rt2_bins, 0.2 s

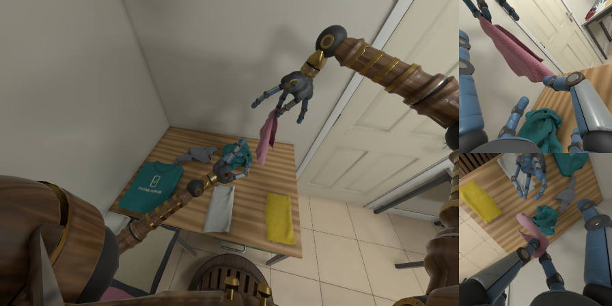R 720 -91 1272, -2 34 -94, 99 16 4, 0, tips 0 -4 181, 115 0 177, -2 13 182, -116 0 177. L 616 31 1040, 72 -69 0, -69 -72 0, 50, tips 0 35 179, 146 0 157, 0 -35 179, -146 0 157. Base. Head 11 49. Camera 113 14 1671, 64 12 -76, 18 -98 0

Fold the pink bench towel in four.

0 127 130 129 116 124 152 254 128 128 128 128 128 128 128 128 128 128 128 128 129 132 128 128 129 125 190 128 128 128 128 128 128 128 128 128 128 128 128 128 128 128 128 128
